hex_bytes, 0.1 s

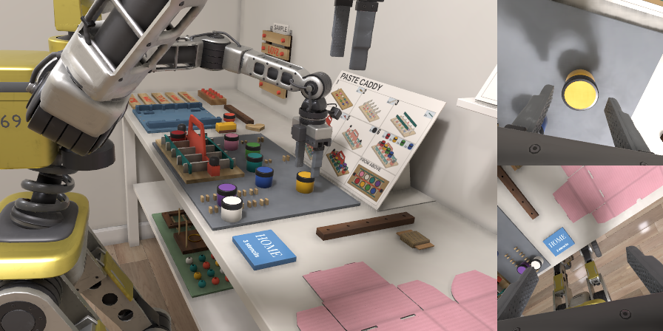R 145 79 647, 0 100 0, 4 0 -100, 110. L 171 414 1044, 0 100 0, 42 0 -91, 64. Base. Camera 487, 2 37 93, 100 -6 0

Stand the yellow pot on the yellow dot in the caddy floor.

80080080080080080000080080184E8008008006A4800800800
